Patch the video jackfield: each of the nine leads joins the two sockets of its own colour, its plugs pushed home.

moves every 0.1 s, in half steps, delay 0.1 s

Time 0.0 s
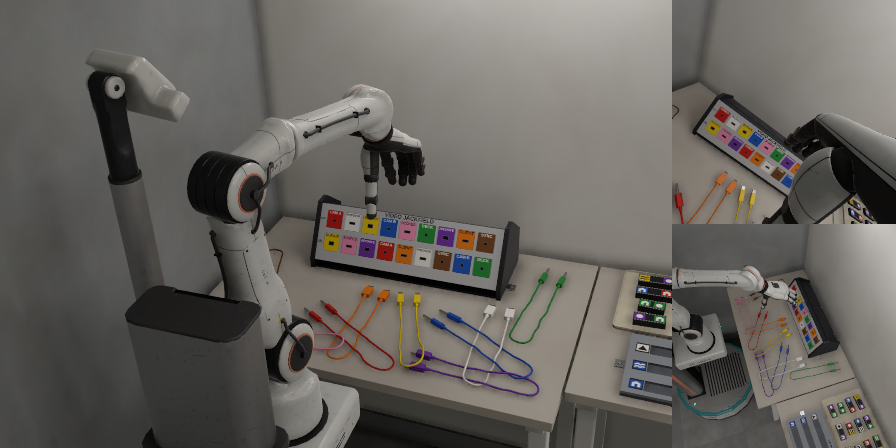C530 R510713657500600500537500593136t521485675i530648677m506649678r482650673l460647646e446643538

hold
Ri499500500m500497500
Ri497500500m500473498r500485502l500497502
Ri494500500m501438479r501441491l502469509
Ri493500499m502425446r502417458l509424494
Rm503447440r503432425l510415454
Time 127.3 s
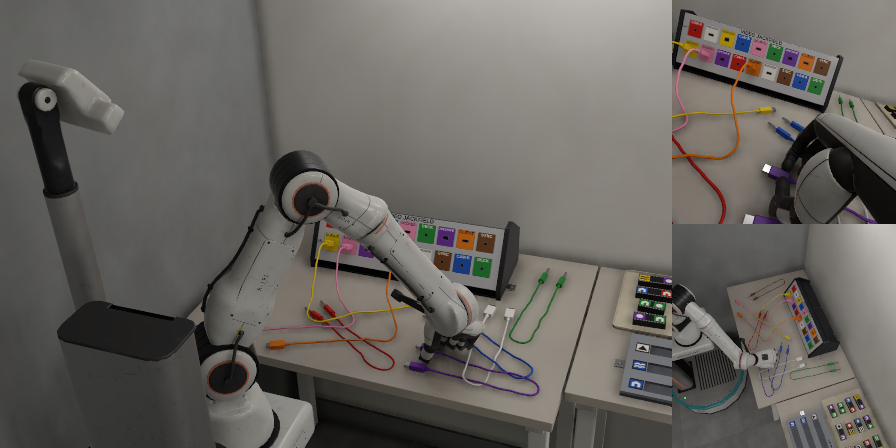C530 R532792616471594517551500586001t525550654i526583655m509562596r486559585l469557577e474654555

Rm500500496r500501496l500501497
Rt501509497i502491496m500501496l500501497
Rm500501497r499501497l500501497
Rm500501498r499501498
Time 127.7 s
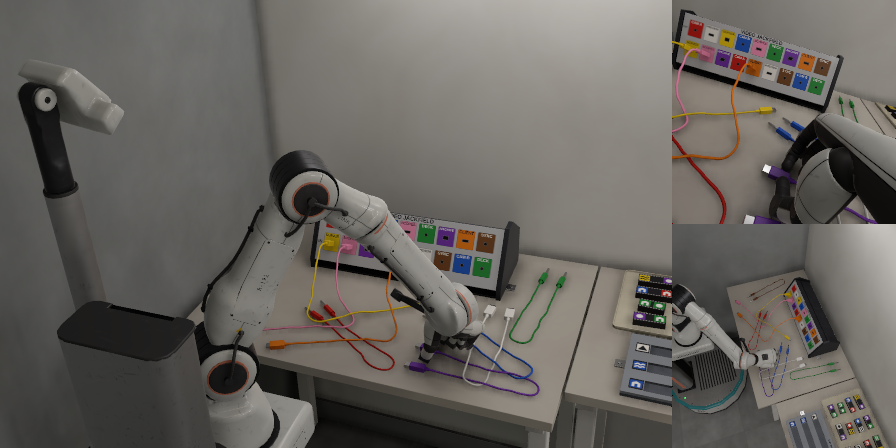C530 R532792616471594517551500586001t525551654i526582656m509563591r486560582l469559574e474654555

hold
hold
R498494499t501511495i502489494r500501499
R497488501t501514494i502486493
R496472505500498500500i502485492m500500499
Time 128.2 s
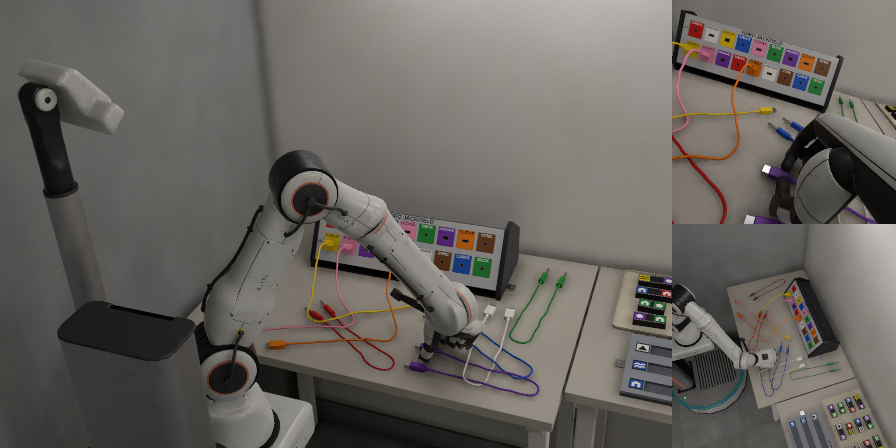C530 R532791616471594517551500586001t525551654i526583656m509564590r486561580l469559572e474654555

R492458512495496502500t501515493i502484492
R482446528488492504500
R471442547481490506500
R458446566472488507500
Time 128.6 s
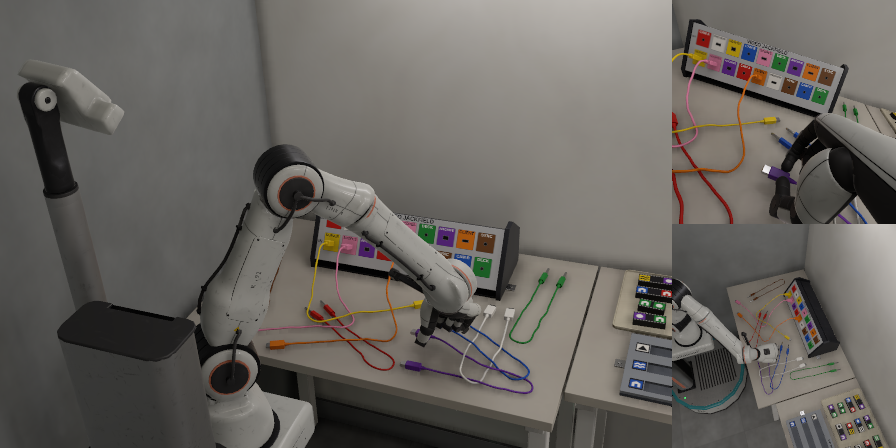C530 R529782620468594511547506588001t525551654i526582656m509564589r486561580l469559572e468651555

R449450580468488508500
R445454585464494506500
R442458586463502502500
R440460585465510498500
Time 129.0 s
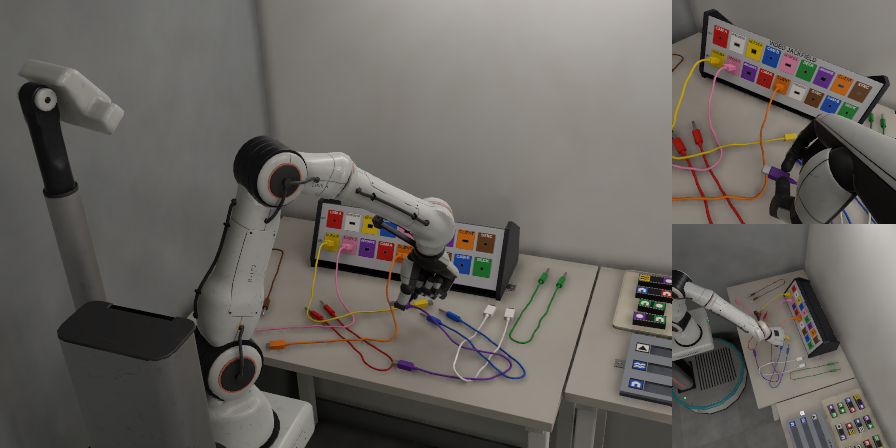C530 R517771635464592485542530586001t525551654i526582656m509564589r486561580l469559572e460649562

R441464583468516495500
R441466583467526491500
R442470579470532488500
R442472579472540482500
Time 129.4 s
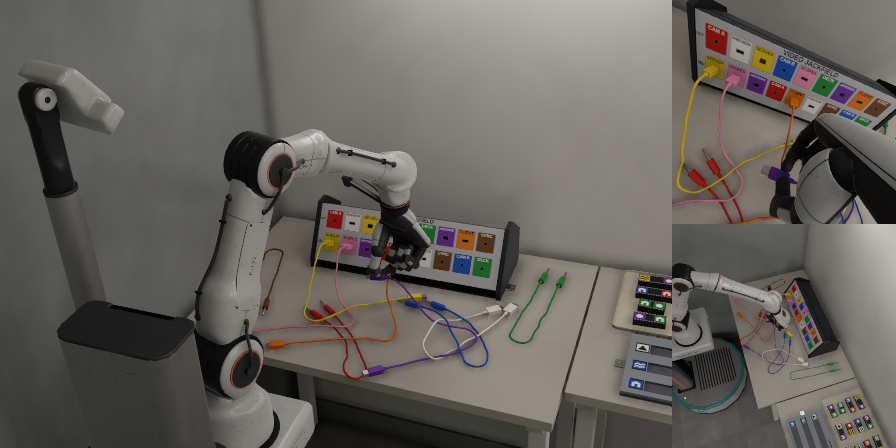C530 R502763655465587466559549565001t524551654i526582657m509564589r486561580l469559572e454651574

R444476576476546477500
R444476574480554472500
R446478568483560469500
R448482562489564464500
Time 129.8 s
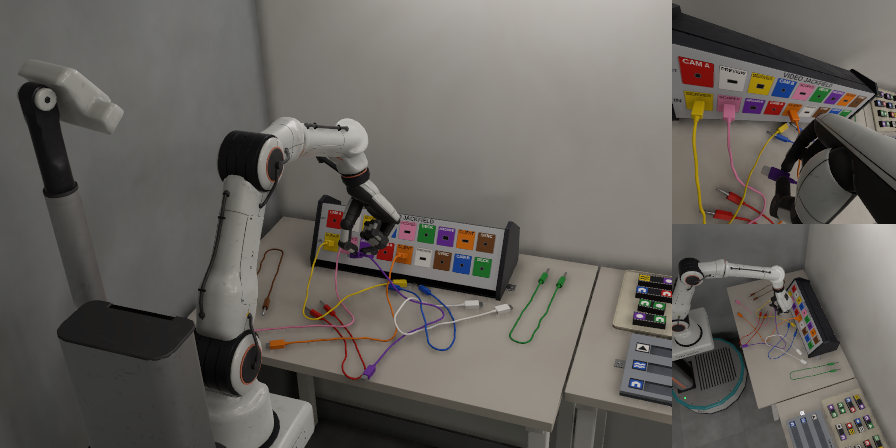C530 R492758670468588466584543533001t524551654i526582657m509564589r486561580l469559572e450654583

R450486557496562465500
R452490551501562462500
R461496544502560463500
R476504532505552468500
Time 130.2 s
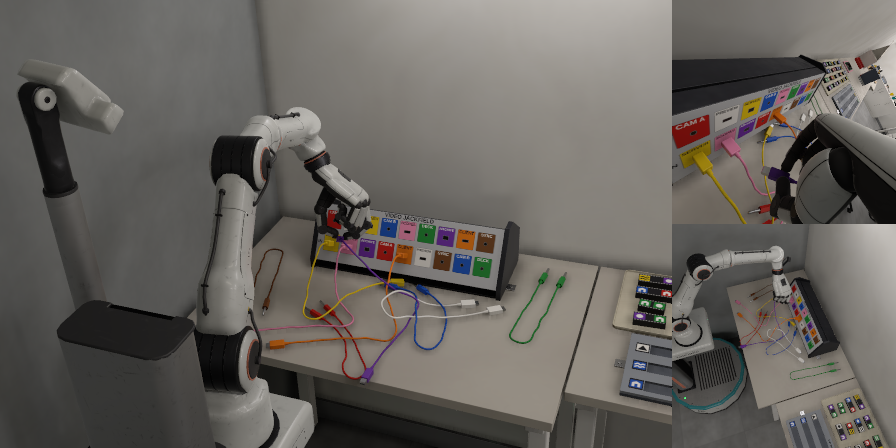C530 R481756683481596478598517487001t524551654i525582657m509564589r486561580l469559572e443661596

R493514519505540474500
R518526504503526484500
R536536494503514492500
R546536489501506496500
